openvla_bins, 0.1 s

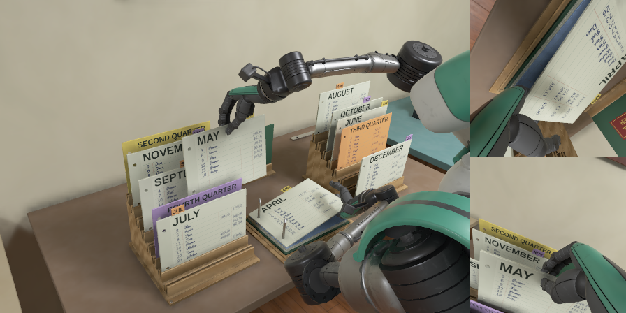R -15 -64 945, -36 84 41, -52 -55 66, 0, tips 15 45 122, 23 58 125, 6 59 125, -10 42 56, -22 42 51. L 285 103 1184, -38 -50 78, 5 -85 -52, 37, tips 15 -22 124, 21 -76 125, 4 -73 125, -13 -71 121, -28 -73 110. Base. Camera 738, 2 -88 -48

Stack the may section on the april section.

143 118 134 126 127 127 0 128 128 128 128 128 128 128 128 128 128 128 128 128 128 128 138 134 118 128 130 127 92 128 128 128 128 129 129 128 129 128 128 128 128 128 128 128 128 128 128
